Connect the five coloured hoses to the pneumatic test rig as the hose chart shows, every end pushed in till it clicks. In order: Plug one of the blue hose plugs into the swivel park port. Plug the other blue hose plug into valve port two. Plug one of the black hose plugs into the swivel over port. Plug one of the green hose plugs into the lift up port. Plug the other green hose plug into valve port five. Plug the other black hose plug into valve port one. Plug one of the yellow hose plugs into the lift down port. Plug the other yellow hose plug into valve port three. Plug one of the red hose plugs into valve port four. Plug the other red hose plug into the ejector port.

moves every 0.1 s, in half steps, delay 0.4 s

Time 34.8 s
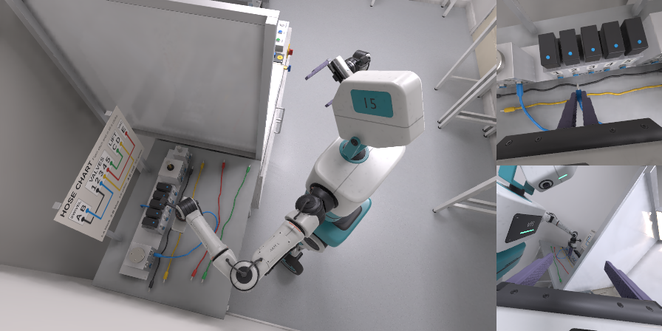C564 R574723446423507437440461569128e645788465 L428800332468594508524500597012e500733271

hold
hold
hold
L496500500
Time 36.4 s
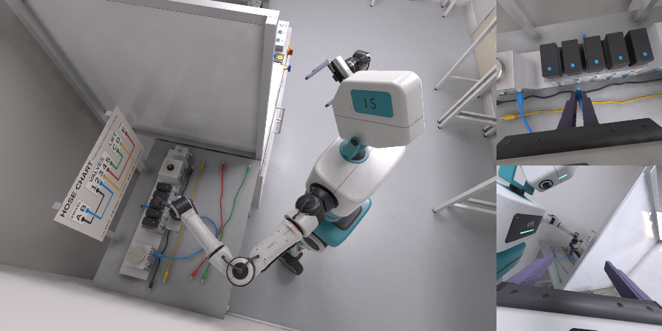C564 R574723446423507437440461569128e645788465 L423800333467594508523500597012e497735274

L486500503
L484500503
L480500503
L478500505
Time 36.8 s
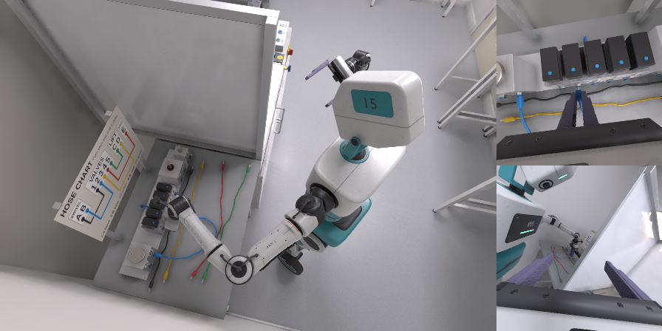C564 R574723446423507437440461569128e645788465 L421800334468594507523500597012e496736275

L480500505
L482500503
hold
hold
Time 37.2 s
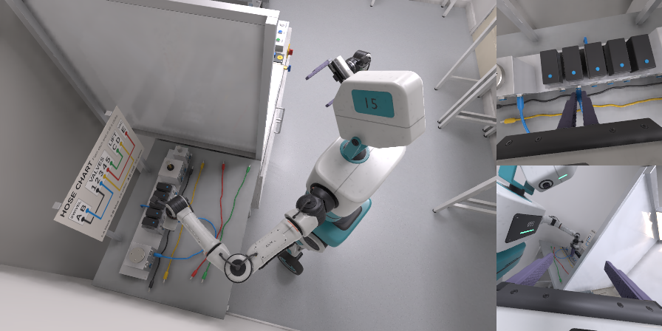C564 R575723446423507437440461569128e645788465 L420800334469595507523500597012e495736277

L490500502
L496500500
L502500500
L506500498
hold
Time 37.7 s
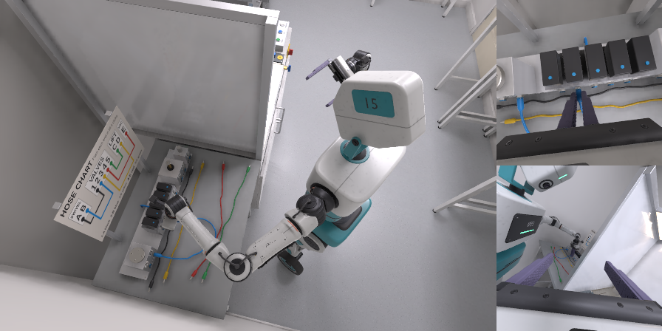C564 R575723446423507437440461569128e645788465 L420800334470595507523500597012e494737278

hold
L504500500500500498516
L502500500
hold
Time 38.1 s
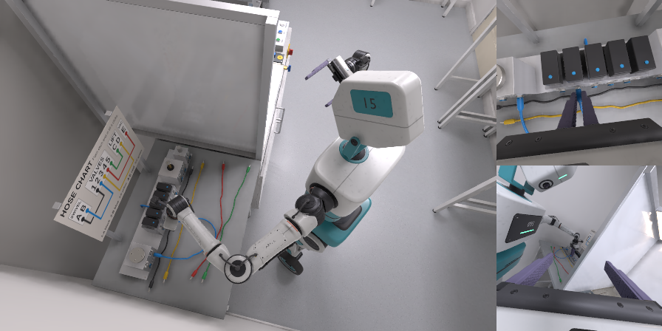C564 R574723446423507437439461569128e645788465 L420800334467594508523500597012e496736276

hold
hold
hold
hold
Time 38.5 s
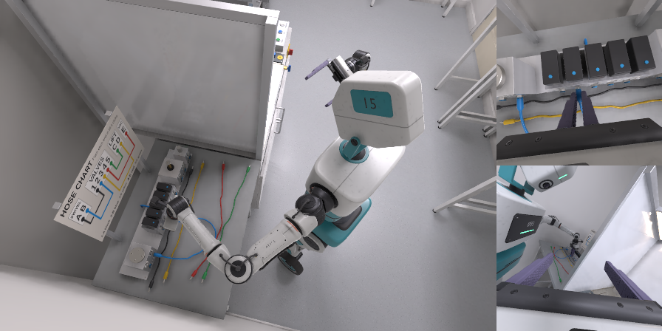C564 R574723446423507437439461569128e645788465 L420800334467594508523500597012e496736276

hold
L506488496
L512478492500498500500
L515474483502488500500
L515476477502478498500
L515478471504472496500
